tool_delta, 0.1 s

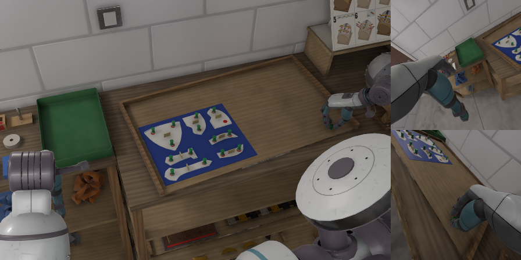R 538 1178 1165, -2 100 3, -81 -4 59, 10, tips 22 42 153, 34 71 155, 9 74 155. L -350 911 652, 0 100 0, 45 0 -89, 119, tips 21 14 152, 30 -130 154, 6 -130 154. Base. Camera 1221, 1 72 69, 100 -1 0

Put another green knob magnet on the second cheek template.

R500500504500500500490t500505500i500493499m500495500 L500500500 B500500500
